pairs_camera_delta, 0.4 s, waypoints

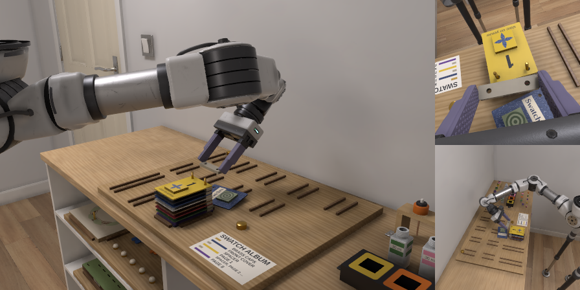R -8 39 902, -59 79 -18, -57 -25 78, 74. Base. Camera 448, -2 -95 -32

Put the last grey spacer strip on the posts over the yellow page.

position x=-6 y=+1 z=-1 rotation rx=-0.3 ry=-4.4 rz=-0.4 grip=-10 | base forward=+0 left=+1 turn_left=+0.0
